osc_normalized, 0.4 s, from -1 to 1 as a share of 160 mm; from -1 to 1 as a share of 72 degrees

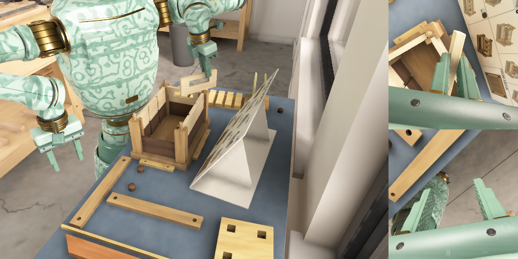R 421 -362 155, 0 -1 -100, -1 -100 1, 56. L 440 145 263, 3 21 -98, 98 -21 -1, 11. Base. Camera 1066 -485 682, -59 54 -60, 67 74 0

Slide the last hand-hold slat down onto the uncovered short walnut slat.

[0.000, 0.000, 0.000, 0.000, 0.000, 0.000, -0.01, 0.111, -0.592, 0.064, 0.003, 0.003, -0.418, 0.99, 0.000, 0.000, 0.000]
